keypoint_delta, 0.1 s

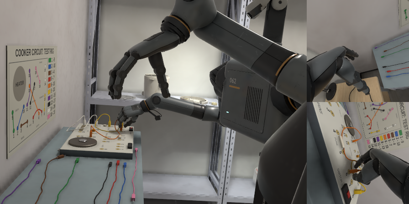R -125 401 1552, -44 81 38, -84 -22 -50, 7, tips 16 30 123, 25 62 125, 6 44 75, -13 40 67. L -20 96 665, 0 100 0, 93 0 36, 96, tips 17 13 122, 29 -106 123, 6 -107 125, -18 -107 121. Base. Camera 468, 1 17 99, 100 -8 0

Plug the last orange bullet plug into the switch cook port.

R497485509509510486501507483t500500500i500500500m500500500r500500500 B500500500
